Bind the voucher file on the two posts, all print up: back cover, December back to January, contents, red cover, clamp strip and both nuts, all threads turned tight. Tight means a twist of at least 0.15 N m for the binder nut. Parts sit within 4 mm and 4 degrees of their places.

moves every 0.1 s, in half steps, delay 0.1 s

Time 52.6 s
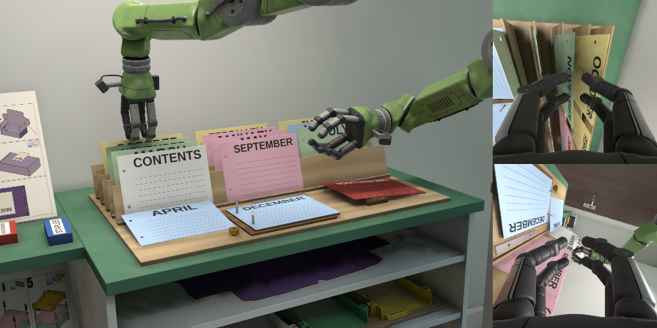C515 R532575570411512456502405468020t518482646i518518646m482518647r482482646e626527543 L431573578494599514457485589018t518517647i518483646m482483646r482517646e496500522

R502496502523496511500 L504520496t500495500m500504500r500496500
R502494500525496513500 L504508496t500496500i500505500m500505500r500496500
R502494500525496513500 Lt500496500i500505500m500505500r500496500
R502494500525496513500 L504496494t500495500i500505500m500505500r500496500
R502494500525496511500 L506496490t500496500i500505500m500505500r500495500
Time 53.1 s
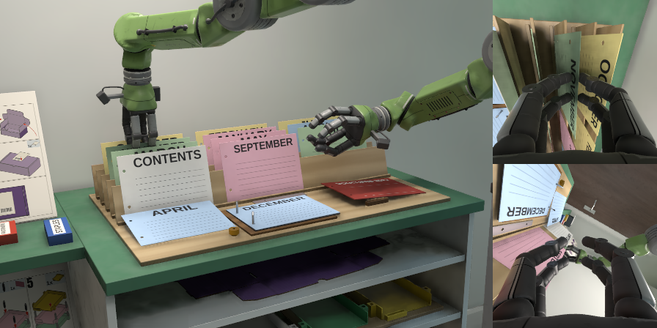C515 R532574570411513456513414450021t518482646i518518646m482518647r482482646e626528543 L432578578494599514457485589005t518510646i518489647m482489646r482512646e496502522

R502494500525498511500 L508498490t500496500i500505500m500505500r500495500
R502494500525498513500 L506496490t500501500i500500499m500504500r500495500
R502494500525496513500 L506486492t500494497i500510495m500509496r500491496
R502494502525496511500 L506470494t500480489i500528483m500526484r500474484
R502494502525496511500 L506442494t500470480i500541469m500540468r500461469
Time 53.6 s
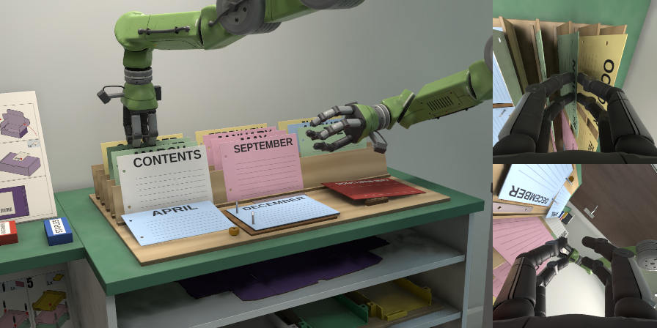C515 R532573571411513456523429433021t518482646i518518646m482518647r482482646e627529542 L433577576494599514456485589000t518507647i518492646m482493647r482507647e497504520

R502494500525496513500 L506418490t500468477i500543465m500542464r500458465
R502494500527496513500 L506400490i500542466m500541466r500459467
R502494500527496511500 L508392492
R502494500525496511500 L510386494t500470478
R502496500525496513500 L516386493
